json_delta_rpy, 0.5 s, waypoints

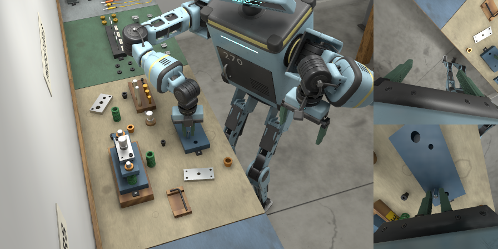R 418 -15 938, 0 -1 -100, -71 71 -1, 19. L 376 398 1204, 0 0 -100, 0 -100 0, 110. Base. Camera 1163 718 2060, -49 -49 -72, -68 74 -4

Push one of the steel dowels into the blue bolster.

{"right": {"position": {"x": -0.2, "y": -0.3, "z": 22.9}}, "left": {"position": {"x": 0.0, "y": -0.1, "z": -0.1}}, "base": {"forward": -0.1, "left": -0.1, "turn_left": 0.0}}
